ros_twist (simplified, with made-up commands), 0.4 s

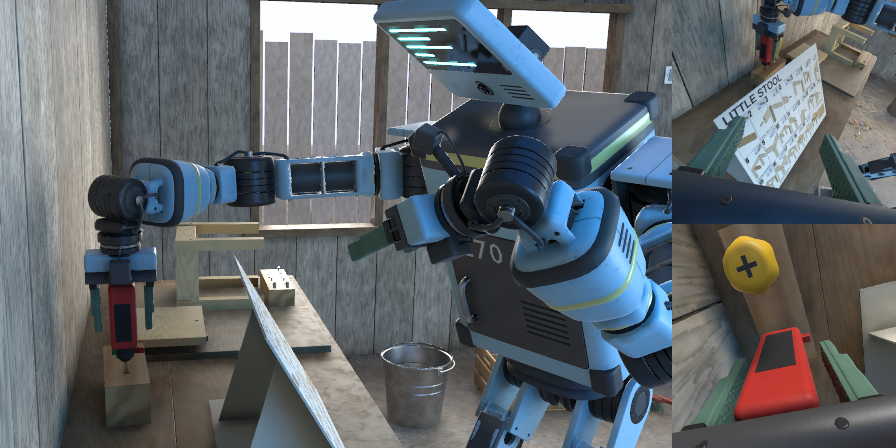R 636 -363 958, -1 1 -100, -87 49 1, 69. L 562 161 1180, -2 -87 -48, -100 3 -2, 74. Base. Camera 1235 826 1405, -65 -73 -21, -75 66 2

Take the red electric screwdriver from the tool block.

right_twist: {linear: {x: 0.000, y: 0.000, z: -0.001}, angular: {x: 0.00, y: 0.00, z: 0.00}}
right_gripper: {position: 0.030}
left_twist: {linear: {x: 0.000, y: 0.000, z: 0.000}, angular: {x: 0.00, y: 0.00, z: 0.00}}
left_gripper: {position: 0.074}
cmd_vel: {linear: {x: 0.000, y: 0.000}, angular: {z: 0.000}}
